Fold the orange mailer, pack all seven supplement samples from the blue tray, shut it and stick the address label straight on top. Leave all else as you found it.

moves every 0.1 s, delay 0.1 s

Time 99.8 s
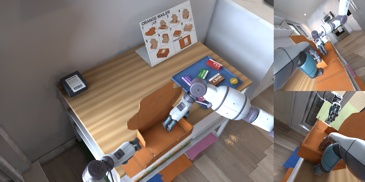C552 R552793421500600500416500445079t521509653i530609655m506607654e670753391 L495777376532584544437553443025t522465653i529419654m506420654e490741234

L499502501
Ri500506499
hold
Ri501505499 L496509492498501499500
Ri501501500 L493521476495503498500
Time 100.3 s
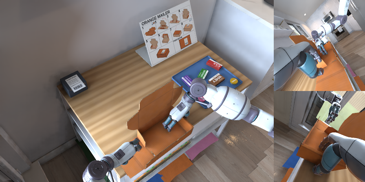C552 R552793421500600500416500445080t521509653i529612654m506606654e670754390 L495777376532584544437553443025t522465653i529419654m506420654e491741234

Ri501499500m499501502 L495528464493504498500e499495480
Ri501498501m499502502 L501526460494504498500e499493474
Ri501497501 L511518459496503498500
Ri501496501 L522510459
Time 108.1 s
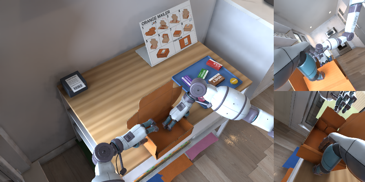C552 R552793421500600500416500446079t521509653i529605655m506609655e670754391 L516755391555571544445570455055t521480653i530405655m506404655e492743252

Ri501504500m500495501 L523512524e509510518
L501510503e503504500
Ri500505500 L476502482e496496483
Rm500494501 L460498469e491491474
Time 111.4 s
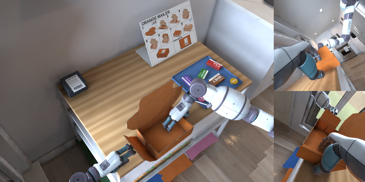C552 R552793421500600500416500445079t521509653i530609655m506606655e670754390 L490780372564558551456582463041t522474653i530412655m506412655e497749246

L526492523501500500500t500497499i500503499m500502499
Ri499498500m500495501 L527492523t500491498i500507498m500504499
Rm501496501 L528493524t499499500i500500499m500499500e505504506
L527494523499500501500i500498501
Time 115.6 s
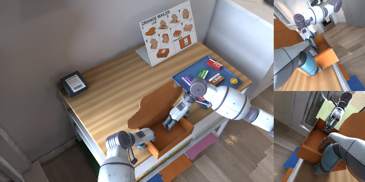C552 R552792421500600500416500446077t521509653i529606655m507607654e670754391 L512788391516598513424520438004t522453652i530430654m506428653e485733260

Rm498508501
Ri502497500 L498498501m501511494
Ri503497500 L498500501498500502500
L499503501496500504500
L499505502495499505500
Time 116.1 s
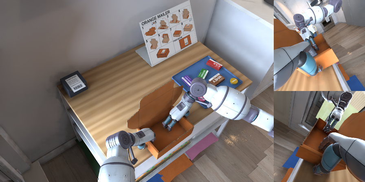C552 R552793422500600500416500446079t521509653i529606655m506609654e670754391 L512788391515598512424519438004t521454652i527431654m506429653e485733260

Ri502497501m499505502 L499508502495499506500
L499511501495500506500
Ri502498500 L499514501495500506500
Rm499504501 L499517501495500506500
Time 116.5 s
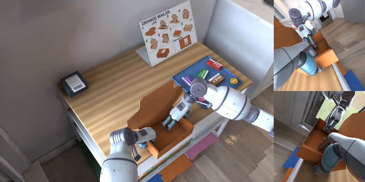C552 R552792421500600501416500446079t521509653i530606655m505609655e670754390 L513789391507600505423508437003t521454652i527431654m507429653e484730264

Rm500504501 L499519501494500505500t504468486i502520491m500509497
hold
Ri502499501m501503502 L498519500497500502500
hold
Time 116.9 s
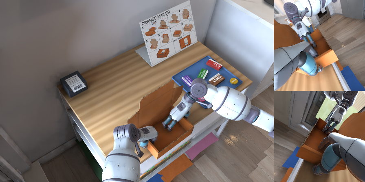C552 R552793421500600501416500447079t521509653i530606654m505609654e670754390 L513789391501600501422502437003t522454652i531431653m506430653e484729266

hold
R505499500501499496500m501502502 L499511498
R509480500500500497500i501500500 L499505498
R510458500500503499500m502500501 L499504498
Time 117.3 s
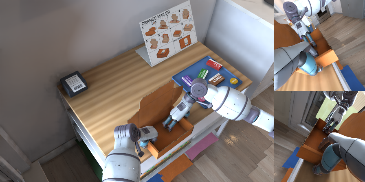C552 R553792421500600500416500447079t521509653i531606655m504611655e671754390 L512789391500600501422501437003t523454652i532431654m506429653e483729266

R512443501500507500500i498502500m501497499
R521448502500514500500m500496498
R532459508500521499500i499501500
R546478517499527499500
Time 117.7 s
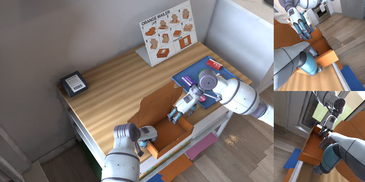C552 R559773422500600500410500456079t521509653i530607655m506609655e679750394 L512789391500600500422500437004t523454652i532431654m506429653e483729266

R557494525499531500500e558501483
R563503529499534500500e562503477
R563503530500534500500e559500475
R562502530500534500500e555497475
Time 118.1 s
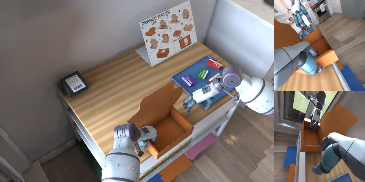C552 R581766431500600500400500498078t521509653i530607655m506607654e701750388 L512789391500600500422500437004t523454652i532431654m506429653e483729266

R562502530500534499500e549496474
R563503529500534499500e543498473
R563502529501534499500
R562503530501535499500
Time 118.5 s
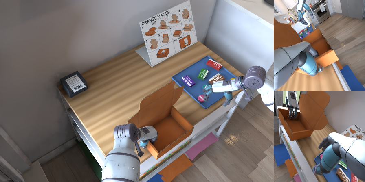C552 R606766443500600499411500546078t521509653i530607655m506607654e721749377 L512789391500600500422500437003t523454652i532431654m506429653e483729266

R558502528500532499500
R537503518500521499500
R515502507
hold
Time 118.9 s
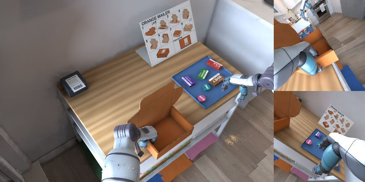C552 R629766453499600499438500578078t521509653i530607655m506607654e731749368 L512789391500600500422500437003t523454652i532431654m506429653e483729266

hold
hold
hold
hold
R501501499
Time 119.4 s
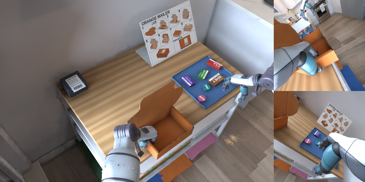C552 R629767453500600500439500579078t521509653i530607655m506607654e731749368 L512789391500600500422500437003t523454652i532431654m506429653e483729266

hold
hold
hold
B501500500
B507497500
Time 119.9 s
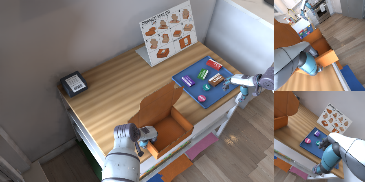C552 R629767453500600500439500579078t521509653i530607655m506607654e732749368 L512789391500600500422500437003t523454652i532431654m506429653e483729266

B518490500
B531483501
B543477501
B551473501
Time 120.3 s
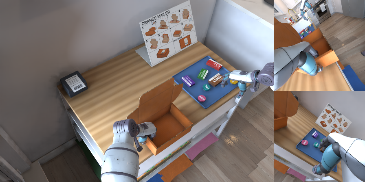C552 R628766462500600501439500579078t521509653i530607655m506607654e731749375 L511789399500600501422500437004t523454652i532431654m506429654e482729273

B555470501
B555471501
B552473501
B544477500
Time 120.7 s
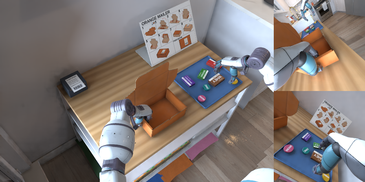C552 R623767488500600500438500579078t521509653i530607655m506607654e727749400 L507789426500600500422500437004t523454652i532431654m506429653e478729297

B534482500
B521488500
B509495501
hold
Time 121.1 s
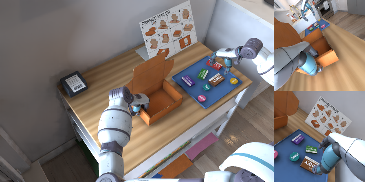C552 R621767504500600499438501579078t521509653i530607655m506607654e724749418 L504789441500600500423500437003t523454652i532431654m506429653e476728315

hold
hold
hold
hold
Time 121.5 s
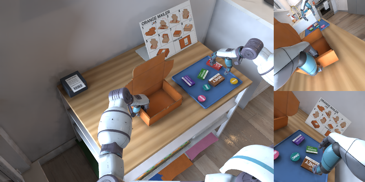C552 R621766502500600500438500579078t521509653i530607655m506607654e724749418 L504789439500600500423500437003t523454652i532431654m506429653e476729314

hold
hold
L499500500500500500500
hold
